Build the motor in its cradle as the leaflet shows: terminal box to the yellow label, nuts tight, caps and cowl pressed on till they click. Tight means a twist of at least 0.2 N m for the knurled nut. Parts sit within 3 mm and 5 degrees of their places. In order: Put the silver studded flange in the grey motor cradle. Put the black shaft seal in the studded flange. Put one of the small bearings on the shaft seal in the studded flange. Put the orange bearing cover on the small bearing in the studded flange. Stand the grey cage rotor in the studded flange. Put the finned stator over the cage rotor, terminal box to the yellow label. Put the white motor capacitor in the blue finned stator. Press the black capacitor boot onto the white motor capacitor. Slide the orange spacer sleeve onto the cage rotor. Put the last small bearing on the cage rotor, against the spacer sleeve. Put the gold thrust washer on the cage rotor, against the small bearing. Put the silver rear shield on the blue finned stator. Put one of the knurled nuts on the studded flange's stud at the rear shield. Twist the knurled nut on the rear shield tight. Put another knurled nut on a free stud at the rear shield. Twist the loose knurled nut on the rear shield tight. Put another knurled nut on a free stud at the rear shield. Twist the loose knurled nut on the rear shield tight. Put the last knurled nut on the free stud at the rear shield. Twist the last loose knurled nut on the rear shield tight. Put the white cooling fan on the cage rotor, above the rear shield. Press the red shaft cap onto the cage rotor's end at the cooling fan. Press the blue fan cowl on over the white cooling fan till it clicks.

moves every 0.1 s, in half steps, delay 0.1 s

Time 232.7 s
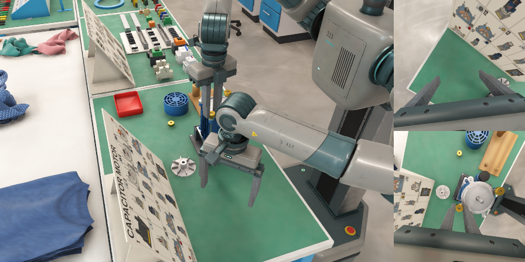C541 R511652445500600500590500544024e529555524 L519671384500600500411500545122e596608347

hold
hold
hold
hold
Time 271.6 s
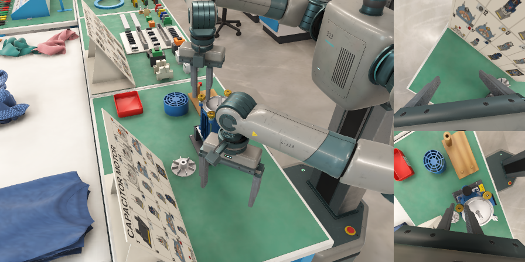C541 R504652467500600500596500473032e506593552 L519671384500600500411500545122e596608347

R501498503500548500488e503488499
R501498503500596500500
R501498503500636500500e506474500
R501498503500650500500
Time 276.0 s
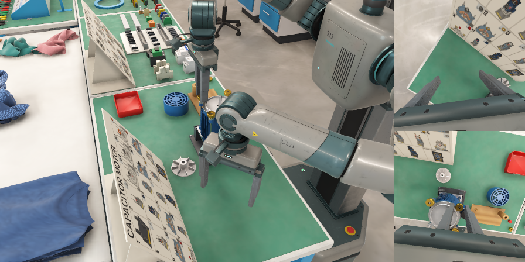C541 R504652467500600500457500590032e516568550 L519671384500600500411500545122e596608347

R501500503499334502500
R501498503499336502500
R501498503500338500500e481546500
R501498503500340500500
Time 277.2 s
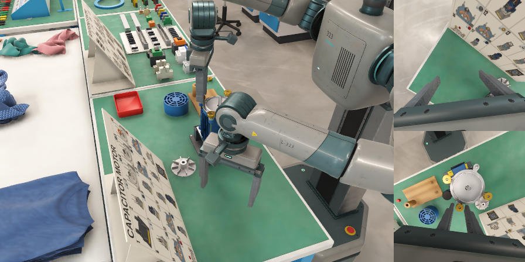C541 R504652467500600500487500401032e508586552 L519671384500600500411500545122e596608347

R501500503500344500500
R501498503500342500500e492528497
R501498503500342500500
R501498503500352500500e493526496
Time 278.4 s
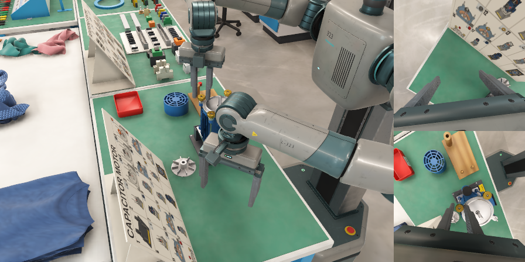C541 R504652467500600500596500472027e506593552 L519671384500600500411500545122e596608346

R501498503500636500500
R501498503500650500500
R501498503500656500495e507474498
R501498503500658500500
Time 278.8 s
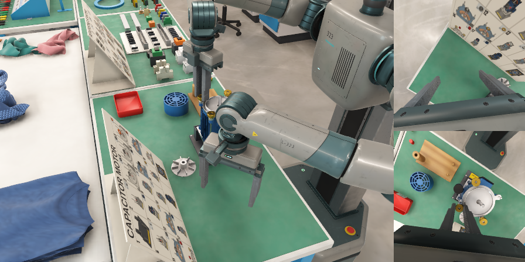C541 R504652467500600500557500418024e507590552 L520671384500600500411500545122e596608347

R501496503500658500500e509468497
R501496503500658500500
R501496504500658500500e510466495
R501496504500660500500
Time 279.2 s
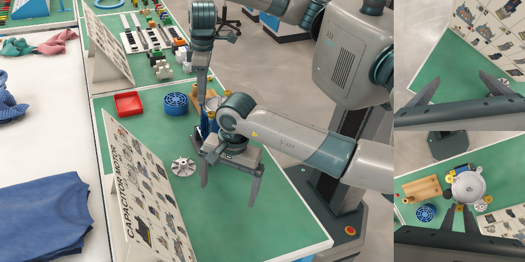C541 R504652467500600499476500403024e508585553 L519671384500600500411500545122e596608347

R501496504500660500500e513464494
R501496504502660501500
R501496504502660501500e516462491
R501496504501662498500
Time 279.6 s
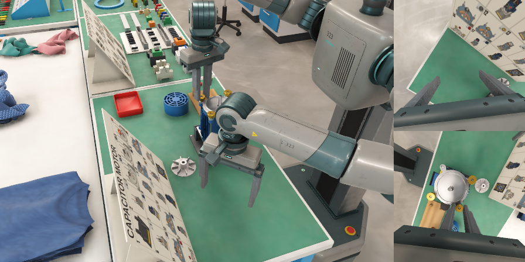C541 R504652467500600499411500455024e510580552 L519671384500600500411500545122e596608347

R501496504501664498500e518456489
R503496505501664498500
R503496505501666498500
R503496505503666499500e522456484
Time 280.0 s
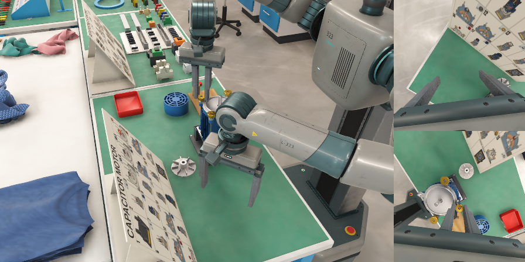C541 R504652467500600499408500540024e513573552 L519671384500600500411500545122e596608347

R503496505501666498500
R503496505500666500500e528450480
R503496505500666500500
R503496505500666500500e532448475
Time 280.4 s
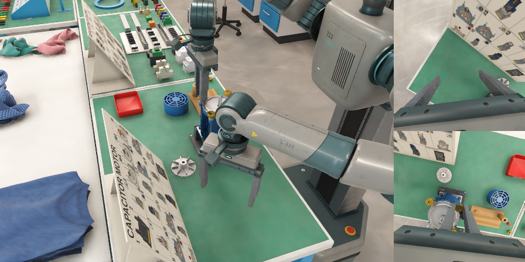C541 R503652467500600499474501597024e517566550 L519671384500600500411500545122e596608347

R503496503501666498500
R503496503501666498500e539446467
R503496503501668498500
R503496503502668501500
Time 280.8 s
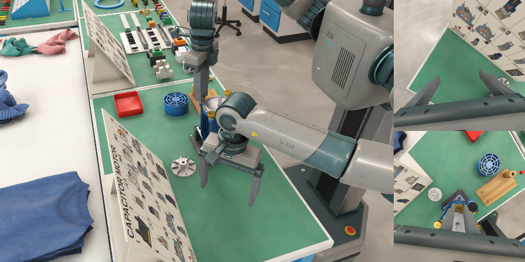C541 R504652467500600499559500581024e522558547 L519671384500600500411500545122e596608347

R503496503502644501500e541454461
R503496503502596501500
R501496503500550500500
hold
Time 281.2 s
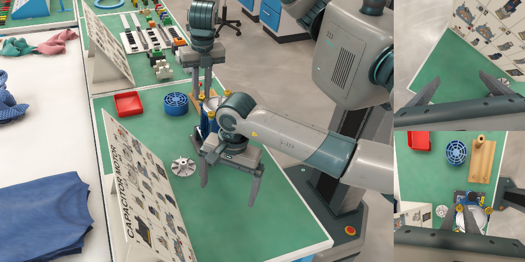C541 R504652467500600500598500522024e528550542 L519671384500600500411500545122e596608347

hold
hold
hold
R501496503500450500515
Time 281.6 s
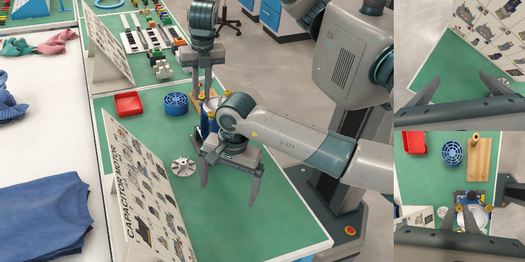C541 R504652467500600500599500517024e529549541 L519671384500600500411500545122e596608347

R503496503500400500508e454554531
R503496503500360500500
R501500504500344500500
R499500504500338500500
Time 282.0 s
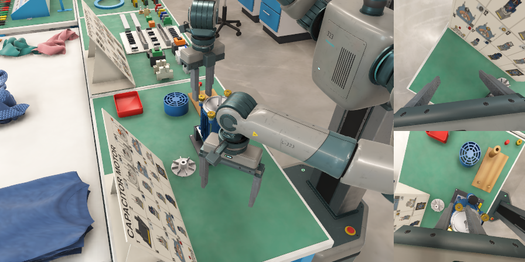C541 R504652467500600500578500562039e525554545 L519671384500600500411499545122e596608347

R501500503500334500500e459564522
R501498503500334500500
R501498503500334500500e468554513
R501498503500334500500
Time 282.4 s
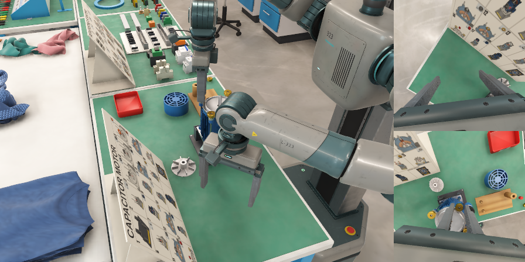C541 R504652467500600500501500600032e518564549 L519671384500600500411500545122e596608347

R501498503500334500500e474552508
R501500503500334500500
R501498503500334500500e479548506
R501498503500336500500
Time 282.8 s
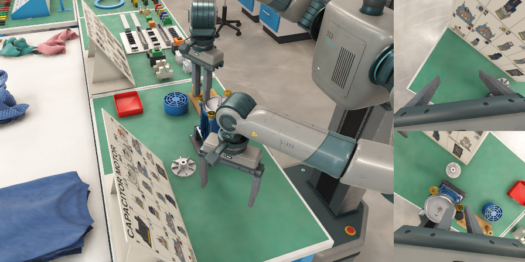C541 R504652467500600500422500563032e514572551 L519671384500600500411500545122e596608346

R501498503500340500500e483542501
R501500503500342500500
R501500503500342500500e485538499
R501498503499342502500
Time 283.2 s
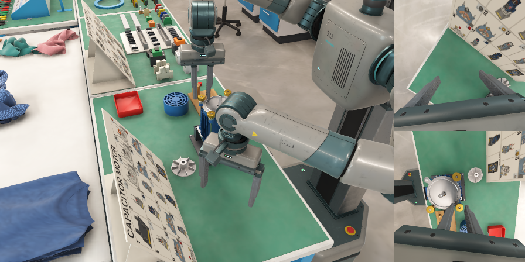C541 R504652467500600500402500481032e511579552 L519671384500600500411500545122e596608347

R501498503499342502500e487536500
R501498503499344502500
R501498503500348500500e491532497
R501498503500350500500e494520498
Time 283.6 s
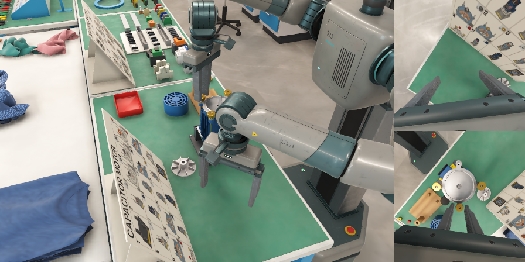C541 R504652467500600500449500414032e509584552 L519671384500600500411500545122e596608346

R501500503500348500500
R503498503500346500500e494520498
R503498503500344500500
R501498503500342500500e493526496
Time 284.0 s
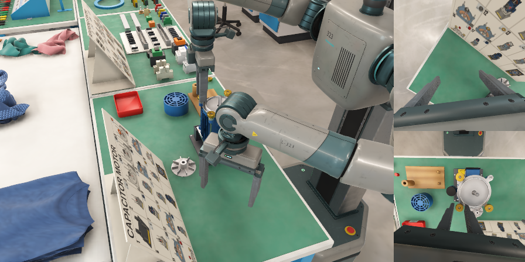C541 R504652467500600500528500404032e508588552 L519671384500600500411500545122e596608347

R501500503500342500500
R501500503500352500500
R501498503500394500500
hold
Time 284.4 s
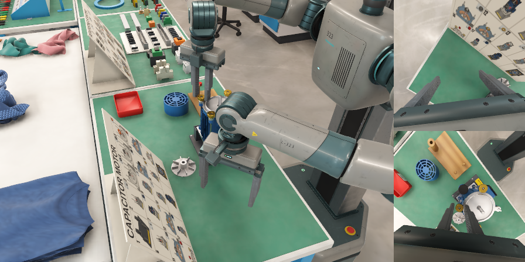C541 R504652467500600500590500456032e507592552 L519671384500600500411500545122e596608347

hold
R501498503500492500500
hold
hold
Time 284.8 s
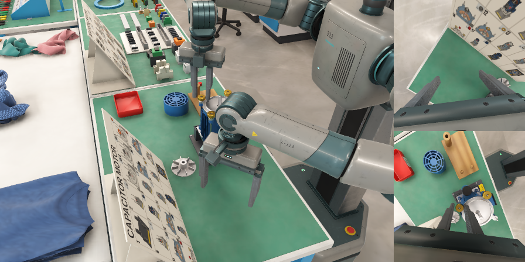C541 R504652467500600500596500472032e506593552 L519671384500600500411500545122e596608346

hold
R503498503498548499468e503488499
R503498503498594499500
R501498503500634500500
R501498503500650500500e506476500
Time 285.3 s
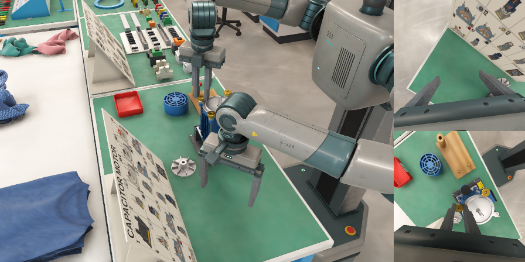C541 R504652467500600500589500455023e507592552 L519671384500600500411500545122e596608346

R501498503500656500500
R501498503500658500500e509468499
R501498503500658500500
R501498503500658500500e509468497
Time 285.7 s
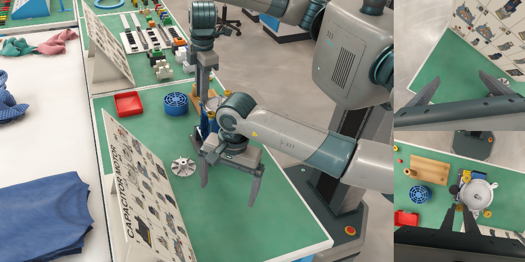C541 R504652467500600500528500404023e508588552 L519671384500600500411500545122e596608346

R501498504500658500500
R501498504500658500500e510470495
R501498504500658500500
R501498504500660500500e513466494
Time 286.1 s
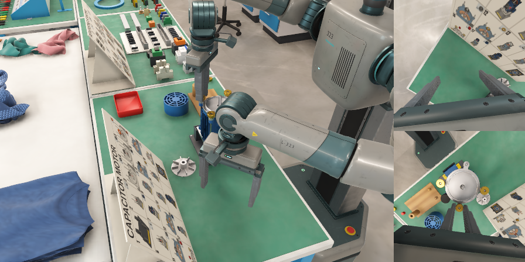C541 R504652467500600500447500416023e509583552 L519671384500600500411500545122e596608347

R501498504500660500500
R501498504500664500500e518458491
R503498505500666500500
R503498503501668498500e519456487
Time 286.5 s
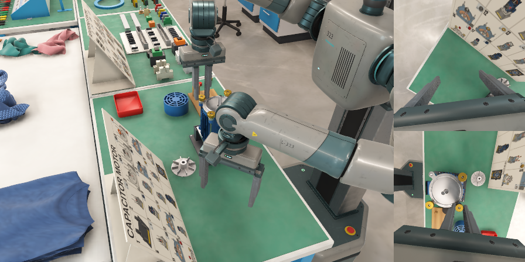C541 R504652467500600500401500485024e511577552 L519671384500600500411500545122e596608347

R501496503500668500500
R501496503500668500500e522454486
R501496503500646500500
R501496503500600500500
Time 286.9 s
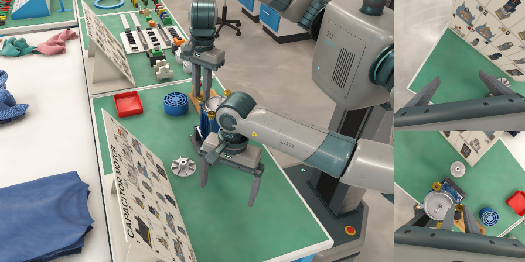C541 R504652467500600500426500567024e515570551 L519671384500600500411500545122e596608347

hold
hold
hold
hold
